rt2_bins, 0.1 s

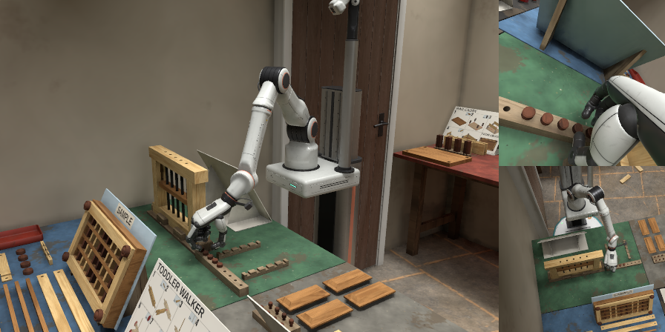R 657 198 810, 8 -2 -100, 96 -25 9, 16, tips 24 40 155, 24 93 157, 9 62 105, -14 57 94, -30 55 84. Base. Camera 1351 1583 1595, -52 -81 -29, -84 54 0

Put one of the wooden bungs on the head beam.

0 128 128 126 128 128 128 226 128 128 128 128 128 128 128 128 128 128 128 128 128 128 128 128 128 128
